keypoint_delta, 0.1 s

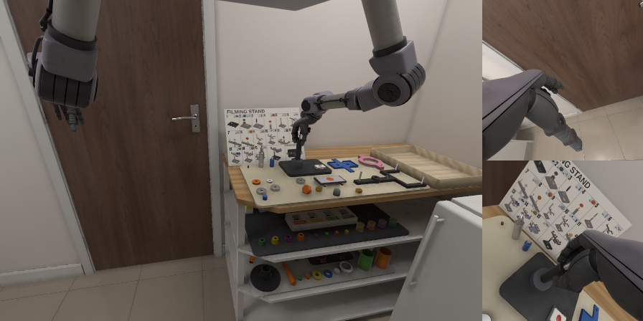R 274 318 999, 1 100 -1, -38 1 92, 28, tips 15 25 125, 22 69 126, 5 68 125, -11 40 65, -27 38 59. L -599 199 805, 0 100 0, 44 0 -90, 96, tips 15 12 123, 26 -105 124, 5 -106 125, -16 -106 122, -40 -102 103. Base. Camera 471, 0 38 92, 100 -1 0

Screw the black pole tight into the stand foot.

R501498500517501509477500492t500499500i500500500m500500500r500500500l500500500 L500500500 B500500500
